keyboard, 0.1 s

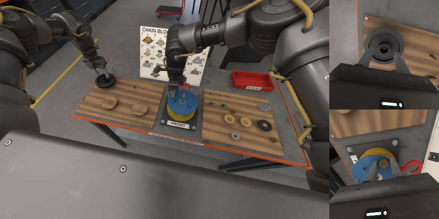R 46 488 400, 0 100 0, 13 0 99, 33. L -391 514 568, 0 100 0, 98 0 -22, 58. Base. Camera 589, 0 86 52, 100 0 0

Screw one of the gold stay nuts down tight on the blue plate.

R> q11
